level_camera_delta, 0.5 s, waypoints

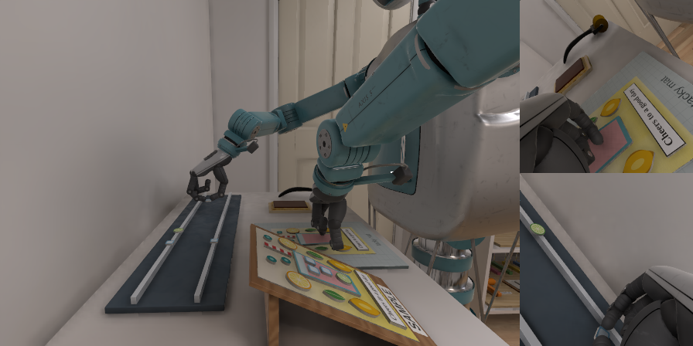R -137 197 695, 0 100 -1, -97 0 -26, 2, tips 17 33 107, 19 58 108, 7 44 67. L 124 220 492, 0 100 -1, 11 -1 -99, 27, tips 16 -17 107, 16 -76 108, 6 -43 74. Base. Camera 234, 0 17 99, 100 1 0

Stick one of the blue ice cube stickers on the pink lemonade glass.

R573499468500462499498t501506497i501495497m500500496 L441476496501459500481t501487500i501512500m500500500 B500500500
